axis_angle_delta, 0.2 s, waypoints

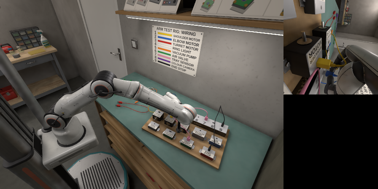R 725 -173 77, 75 41 -52, -45 89 6, 1, tips 24 51 154, 26 81 155, 9 64 89, -14 60 80, -31 60 72. Base. Camera 189 -719 731, 38 70 -60, 85 -52 -7

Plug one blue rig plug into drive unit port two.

position: 0.0 0.0 -1.2; rotation: -0.68 -0.73 -0.10 0.6; gripper: 0.1; thumb: 0.4 2.0 -1.0; index: 0.4 -1.9 -1.0; middle: 0.0 0.0 0.0; ring: 0.0 -0.1 0.0; little: 0.1 -0.1 0.0
base: 0.0 0.0 0.0
